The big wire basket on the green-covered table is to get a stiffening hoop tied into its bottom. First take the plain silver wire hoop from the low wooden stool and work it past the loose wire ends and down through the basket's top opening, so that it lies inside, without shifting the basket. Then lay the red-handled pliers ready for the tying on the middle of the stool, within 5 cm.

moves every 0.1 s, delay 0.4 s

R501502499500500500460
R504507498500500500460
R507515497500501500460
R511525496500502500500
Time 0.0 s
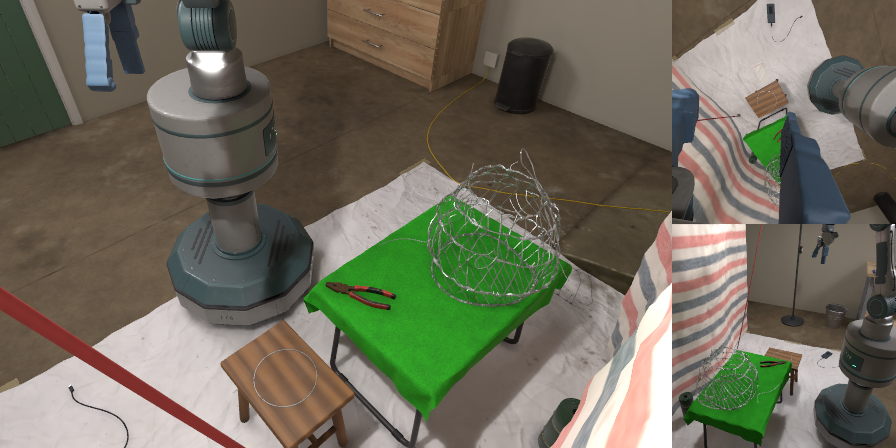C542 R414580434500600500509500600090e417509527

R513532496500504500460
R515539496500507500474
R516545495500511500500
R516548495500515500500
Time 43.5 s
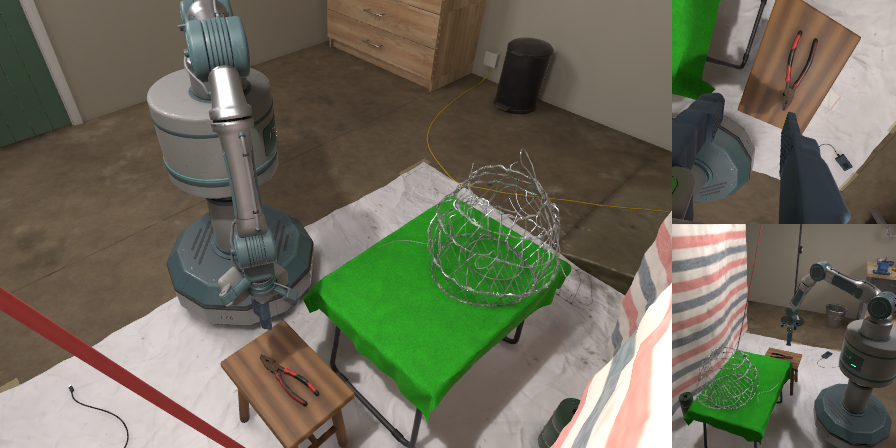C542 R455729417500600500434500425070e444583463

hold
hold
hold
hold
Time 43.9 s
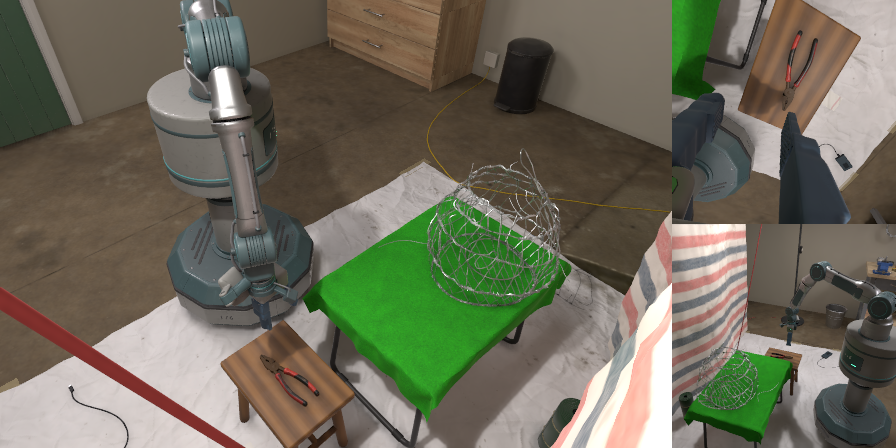C542 R455729417500600500434500425070e444583463

done
